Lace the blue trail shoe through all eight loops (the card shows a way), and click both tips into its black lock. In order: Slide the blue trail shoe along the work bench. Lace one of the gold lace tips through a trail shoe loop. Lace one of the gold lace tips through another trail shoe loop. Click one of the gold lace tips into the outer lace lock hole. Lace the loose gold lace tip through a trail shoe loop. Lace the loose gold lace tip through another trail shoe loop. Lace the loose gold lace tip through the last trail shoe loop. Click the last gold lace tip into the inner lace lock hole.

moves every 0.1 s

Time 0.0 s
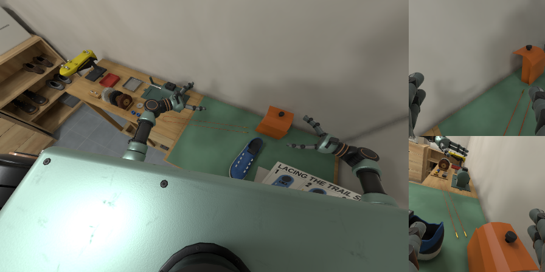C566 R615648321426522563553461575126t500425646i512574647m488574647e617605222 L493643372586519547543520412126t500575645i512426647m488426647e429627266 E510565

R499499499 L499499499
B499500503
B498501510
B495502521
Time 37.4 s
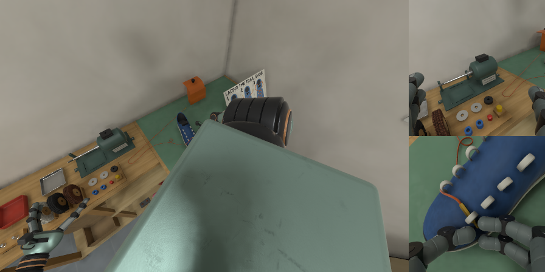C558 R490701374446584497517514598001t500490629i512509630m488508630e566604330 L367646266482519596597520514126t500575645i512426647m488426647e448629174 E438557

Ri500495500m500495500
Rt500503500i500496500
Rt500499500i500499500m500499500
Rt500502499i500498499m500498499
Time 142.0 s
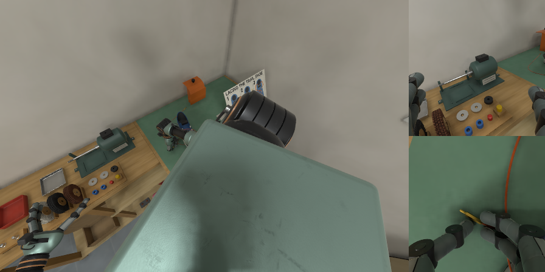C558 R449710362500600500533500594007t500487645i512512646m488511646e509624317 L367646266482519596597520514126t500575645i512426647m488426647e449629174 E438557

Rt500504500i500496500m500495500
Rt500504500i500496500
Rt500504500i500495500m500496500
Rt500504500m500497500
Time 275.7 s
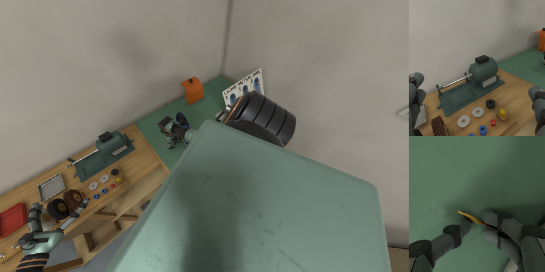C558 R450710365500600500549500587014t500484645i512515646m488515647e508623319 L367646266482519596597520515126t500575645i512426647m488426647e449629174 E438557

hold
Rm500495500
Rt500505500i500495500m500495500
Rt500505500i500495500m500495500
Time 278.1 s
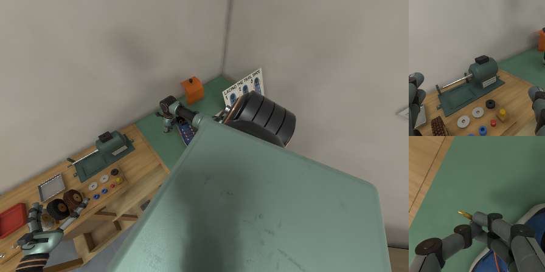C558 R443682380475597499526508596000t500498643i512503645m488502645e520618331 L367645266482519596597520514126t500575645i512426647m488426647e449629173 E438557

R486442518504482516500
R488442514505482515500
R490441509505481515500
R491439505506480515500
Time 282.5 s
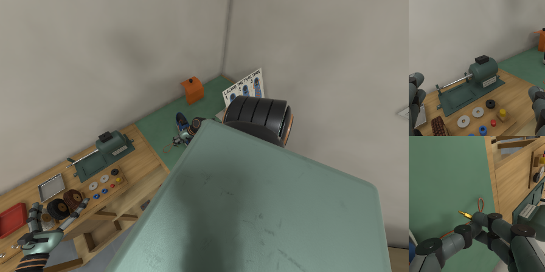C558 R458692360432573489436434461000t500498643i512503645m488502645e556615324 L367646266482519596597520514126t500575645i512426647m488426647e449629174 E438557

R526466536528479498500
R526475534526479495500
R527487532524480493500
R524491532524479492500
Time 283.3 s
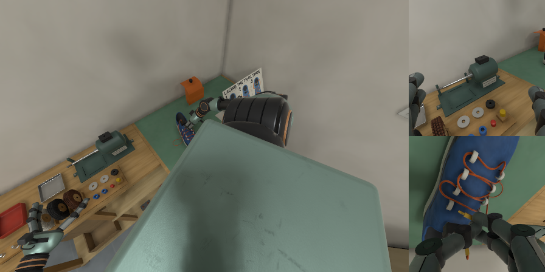C558 R475680383445584504464481409000t500498643i512503645m488502645e566595340 L367645266482519596597520514126t500575645i512426647m488426647e448629174 E438557

hold
hold
R493505504501500499500
R486512508
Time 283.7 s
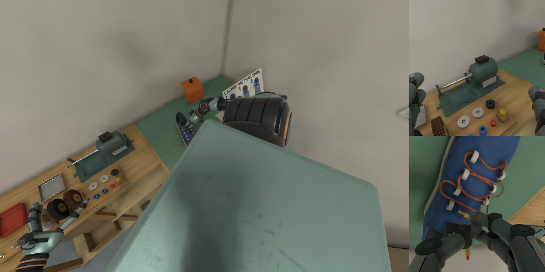C558 R474681384446584505464482409000t500498643i512503645m488502645e564597340 L367645266482519596597520514126t500575645i512426647m488426647e448629174 E438557

R489513507
R498511504
R507508503
R510506504
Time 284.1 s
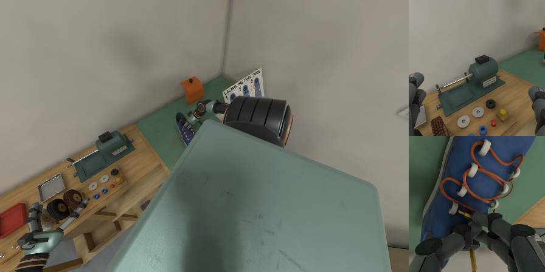C558 R473686387446584505464482409000t500498643i512503645m488502645e560604337 L367646266482519596597520514126t500575645i512426647m488426647e449629174 E438557

R510503505
R508502505
R504500503
hold
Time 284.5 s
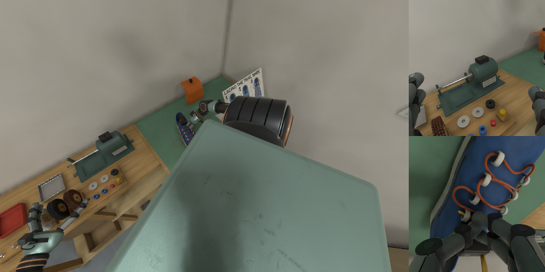C558 R475687389446584505464482408000t500498643i512503645m488502645e559603337 L367645266482519596597520514126t500575645i512426647m488426647e449629174 E438557

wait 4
R500499499
hold
hold
Rt500513492i500488494m500489494
R500499499500499500500t500503497i500497498m500498498
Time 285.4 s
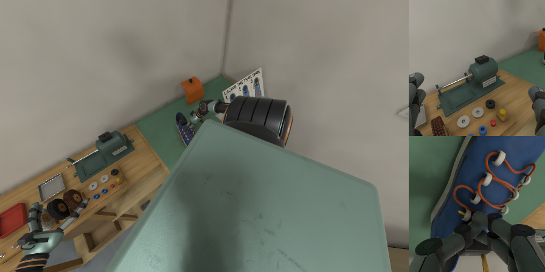C558 R475687389446584505464482408000t500498643i512503645m488502645e559603337 L367645266482519596597520514126t500575645i512426647m488426647e449629174 E438557

Rt500492501i500507500m500508500
R500498499t500488502i500511501m500512501
R500498498i500513502
R500497498t500493502i500508502
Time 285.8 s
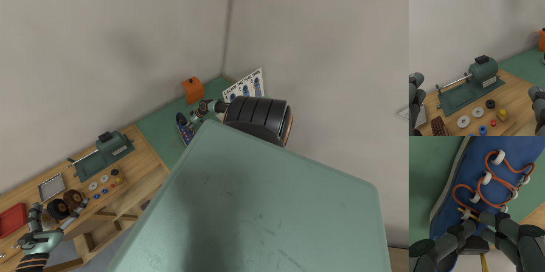C558 R475687389446584504465482408007t500489644i512513646m488513646e559603337 L367645266482519596597520514126t500575645i512426647m488426647e449629174 E438557

R501496498t500494502i500503501
R503492499500501500500t500495502
R510480498t500498501i500499500
R515470495
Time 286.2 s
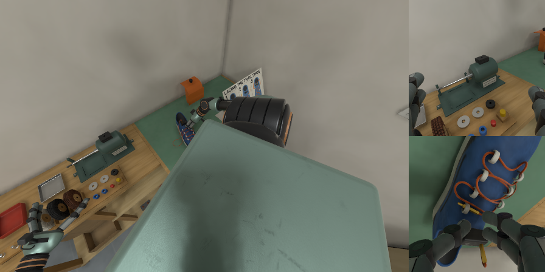C558 R478682389446584505463482409013t500484646i512514647m488514646e563599339 L367646266482519596597520514126t500575645i512426647m488426647e449629173 E438557

R512476494t500501499
hold
hold
hold
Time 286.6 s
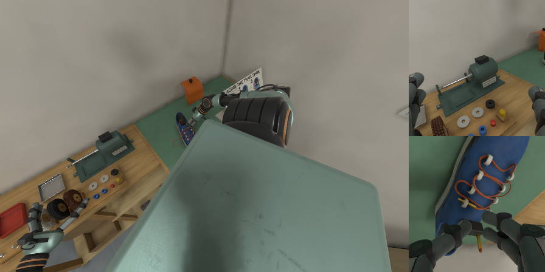C558 R479678388446584505464482409012t500485645i512514647m488514646e566590344 L367645266482519596597520514126t500575645i512426647m488426647e448629174 E438557

hold
hold
Rt500497502i500503501m500503502
Rt500483505i500517504m500517505
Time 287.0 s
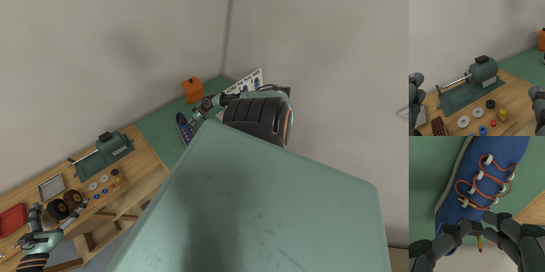C558 R479678388446584505464482409015t500483646i512515647m488516647e567590343 L367645266482519596597520514126t500575645i512426647m488426647e449629174 E438557

Rt500461506i500536505m500534505
Rt500451501i500552500m500550500
Rt500458495i500541496m500541496
Rt500474494i500528494m500529494
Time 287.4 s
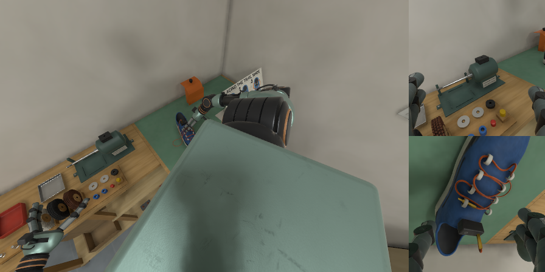C558 R479678388446584505464482409114t500433648i512565649m488564649e567590343 L367646266482519596597520514126t500575645i512426647m488426647e449629174 E438557

Ri500513496m500514496
Rt500495498
hold
R501497499494509501500t500507500i500492500m500491500
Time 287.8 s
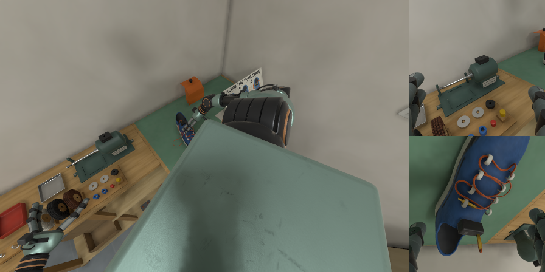C558 R479678388446584505463482409126t500426646i512573647m488573647e567590343 L367645266482519596597520514126t500575645i512426647m488426647e449629174 E438557

R503496500483525502500t500512500i500488500m500488500
R504495500475538502500t500512500i500489500m500489500
R504495500471542502500t500509499i500490499m500490499
R502495499471542503500t500506499i500490499m500489499
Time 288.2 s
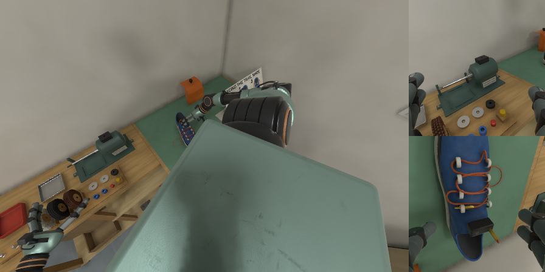C558 R480676388445584503427454450101t500440646i512558647m488558647e567587345 L367645266482519596597520514126t500575645i512426647m488426647e449629174 E438557

R501496498471542503500t500505500i500489500m500489500
R500496498470542502500t500506500i500488500m500488500
R499497497470542502500t500507500i500488496m500487495
R499498498470542502500t500508500i500488493m500488492
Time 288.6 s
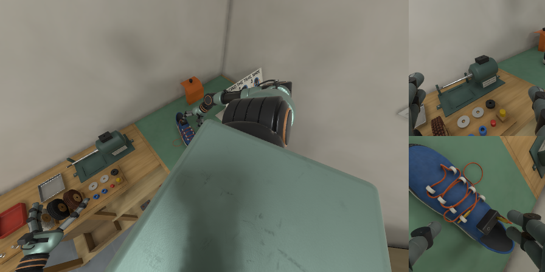C558 R480676388444583501419445521079t500447646i512543645m488542644e567586345 L367645266482519596597520514126t500575645i512426647m488426647e449629174 E438557

R500499498471541502500t500508500i500487486m500487485
R501499499471541502500t500509497i500488487m500489488
R502499500470542501500t500509494i500489491m500490492
R502500500470541501500t500509490i500490496m500490497
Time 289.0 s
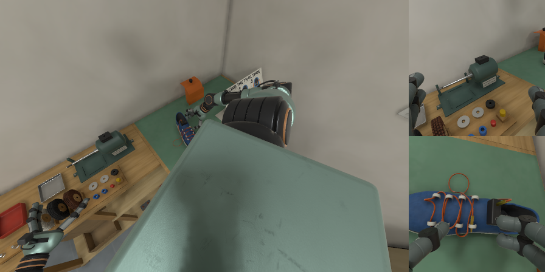C558 R480676388442582500451465580053t500458642i512529631m488529631e567586345 L367645266482519596597520514126t500575645i512426647m488426647e448629174 E438557

R502501501469542501500t500511487i500489499m500488499
R503502501469542501500t500511489i500488500m500488500
R504502501469542501500t500509493i500489500m500489500
R505502501469542501500t500507498i500495500m500495500
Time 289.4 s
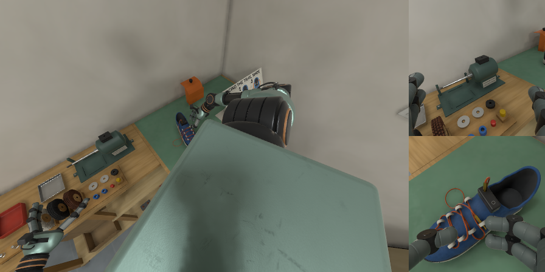C558 R481677389440580499507506600028t500471629i512516631m488515631e567588344 L367645266482519596597520514126t500575645i512426647m488426647e449629174 E438557

R504503501469541500500t500506500i500496500m500496500
R504504501469541500500t500505500
R504505501468542500500t500508500
R504505501469541501500t500507500
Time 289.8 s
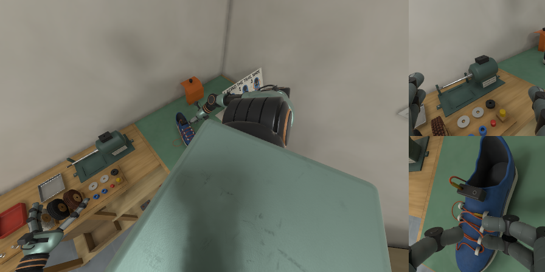C558 R483679390439579499558546567018t500478630i512513631m488513631e567590343 L367645266482519596597520514126t500575645i512426647m488426647e449629174 E438557

R503506501469540501500t500507500
R503507499468540500500t500506500
R503508498468539500500t500501499i500499499
R502508497468539500500t500503497i500496498m500496498
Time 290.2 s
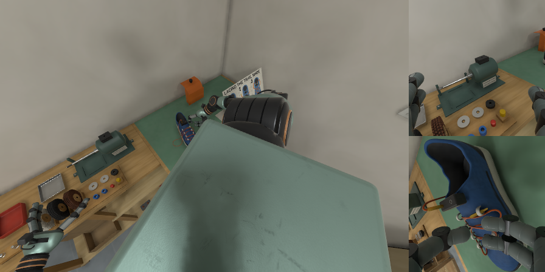C558 R484683390437578498578563502012t500484629i512513630m488513631e565594341 L367645266482519596597520514126t500575645i512426647m488426647e448629174 E438557

R500509496467539501500t500501499i500499499m500499499
R500508496473531501500t500504499i500497499m500497499
R500504497486517500500t500501502i500502501m500502501
hold
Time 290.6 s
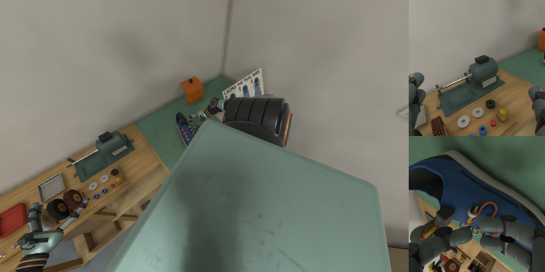C558 R483686389436577497570557456008t500486629i512511630m488511630e564598339 L367645266482519596597520514126t500575645i512426647m488426647e449629174 E438557

R500498498500500500500
hold
hold
R497509507501500500500
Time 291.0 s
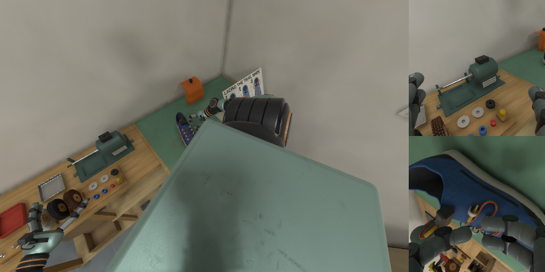C558 R483686389436576497570557457010t500486630i512513630m488513630e564598339 L367645266482519596597520514126t500575645i512426647m488426647e448629174 E438557

R494519514
R490521510
R491515504
R493509500
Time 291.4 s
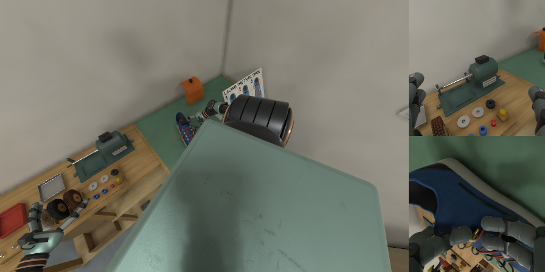C558 R480694393436576497570557457010t500486630i512513630m488513630e554607337 L367646266481519596597520514126t500575645i512426647m488426647e449629173 E438557

R496505499
hold
hold
hold
hold
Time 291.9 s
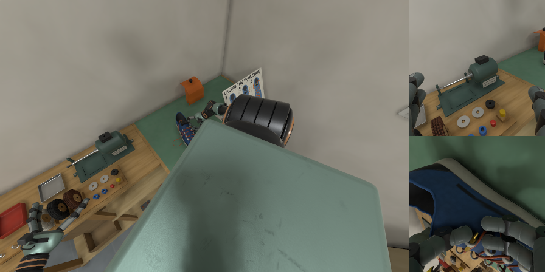C558 R479695393436576497570557457010t500486630i512513630m488513630e552608337 L367645266482519596597520514126t500575645i512426647m488426647e448629174 E438557

hold
Rt500504500i500496500m500496500
Rt500505500i500495500m500495500
Rt500505500m500495500
Rt500504500i500495500m500495500
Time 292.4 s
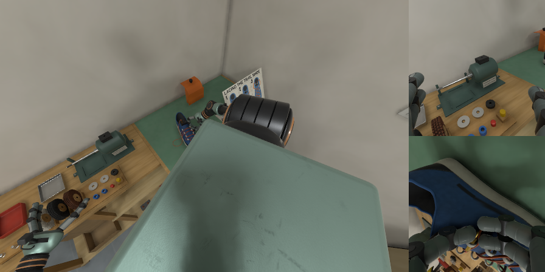C558 R479695393436576497570557457001t500491629i512509630m488509631e552608337 L367645266482519596597520514126t500575645i512426647m488426647e449629174 E438557

Rt500504500i500495500m500495500
Rt500504500i500495500m500495500
Rt500504500i500495500m500494500
Rt500504500i500495500m500494499
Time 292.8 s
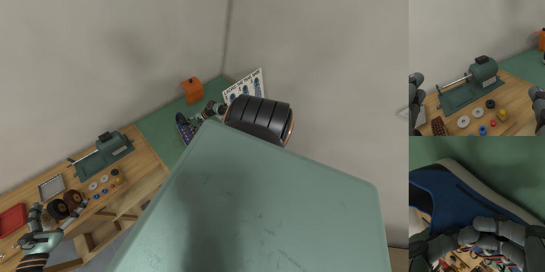C558 R479695393436576497570557457000t500494630i512504631m488506632e552608337 L367645266482519596597520514126t500575645i512426647m488426647e448629174 E438557

Rt500501499i500498499m500497498
Rt500504497i500497498m500495497
Ri500497498
R500499499501500499500
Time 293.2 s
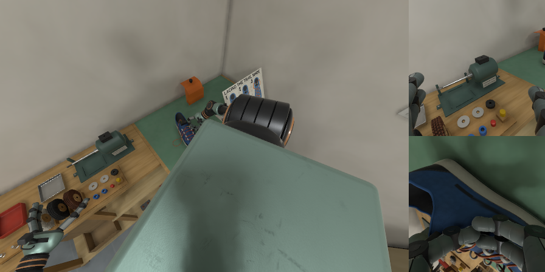C558 R479695393436577497570557457000t500495630i512503631m488505632e552608337 L367645266482519596597520514126t500575645i512426647m488426647e448629174 E438557

R503498501503499496500i500497498
R505498502506497493500
R506499501508495491500
R505500499508495490500
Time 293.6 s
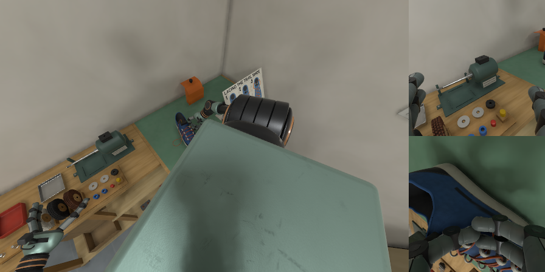C558 R481695394444583501577553465000t500495630i512503631m488505632e554607337 L367645266482519596597520514126t500575645i512426647m488426647e449629174 E438557

R505500499508495490500
R504499501509495490500
R503498502507496492500
R503498502505498495500
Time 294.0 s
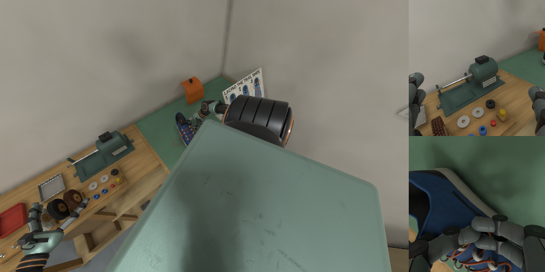C558 R482695395454589507585546475000t500495630i512503631m488504632e555606337 L367645266482519596597520514126t500575645i512426647m488426647e449629174 E438557

R504499503t500505497i500496498m500495497
R506501504
R506501505
R506501506
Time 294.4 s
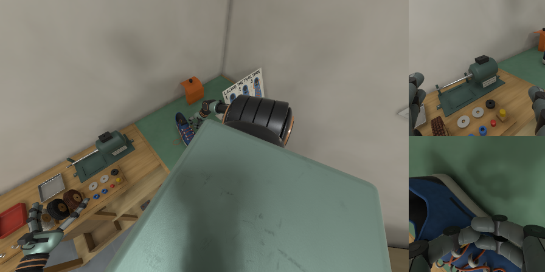C558 R484696397455589508586545476000t500495630i512502631m488504631e555606337 L367645266482519596597520514126t500575645i512426647m488426647e449629174 E438557

R508502506
R509502506
R511502506
R511502505
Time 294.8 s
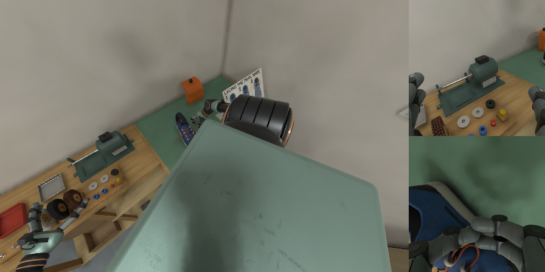C558 R488697400455589508586545476000t500495630i512502631m488504631e554606338 L367645266482519596597520514126t500575645i512426647m488426647e449629174 E438557

R508501503
hold
hold
hold
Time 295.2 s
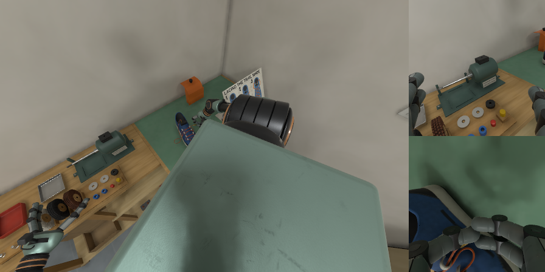C558 R489698401455589508586545476000t500495630i512502631m488504631e554606338 L367645266482519596597520514126t500575645i512426647m488426647e449629174 E438557

R519509501496506491500
R537518503492512482500
R543521503490515479500
R538518502492514481500t500504498i500498499m500496498
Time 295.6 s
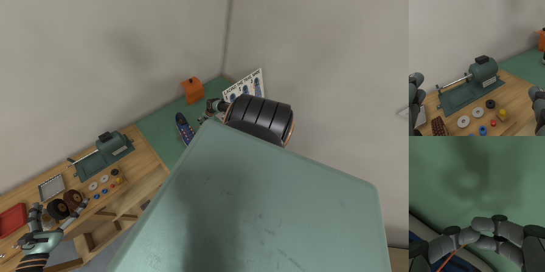C558 R503705402476597503588523459000t500495630i512502631m488504631e550607339 L367645266481519596597520514126t500575645i512426647m488426647e448629174 E438557

R530515500494512484500
R522512499496510487500t500504497
R512510499497507491500
R503509498498505494500
